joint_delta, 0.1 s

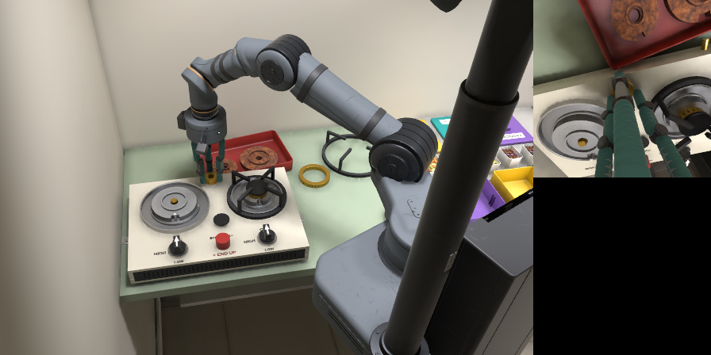R joints 26 -50 61 63 -18 65 0, 638 132 82, 0 0 -100, 13 -99 0, 34. Torso joints 794. Base. Camera -287 565 987, 62 -41 -67, -54 -84 1

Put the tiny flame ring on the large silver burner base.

R494501482504494516500466 B500500500
